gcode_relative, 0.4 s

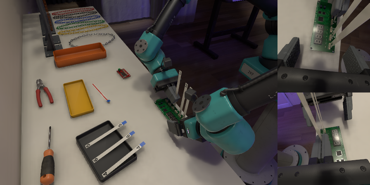R 637 -35 61, -13 90 -41, 99 14 0, 0. L 640 52 37, 12 -78 -62, -99 -14 0, 94. Camera 912 395 517, -23 -72 -66, -95 30 1

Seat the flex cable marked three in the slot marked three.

T1 G91 G1 X-1.9 Y14.2 Z-14.5
T2 G91 G1 X2.0 Y-12.7 Z-12.9 A0.0 B0.0 C-0.7 S44.3
